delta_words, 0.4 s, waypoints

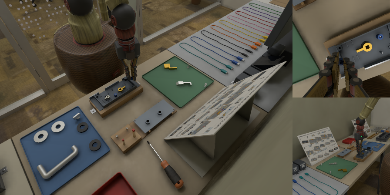R -77 566 595, 1 100 1, -94 2 -33, 8. Base. Camera 1479, -1 77 63, 100 1 0

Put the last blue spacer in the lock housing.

R left 87 down 4 near 36 cw 5 tipleft 1 close 8 B500500500
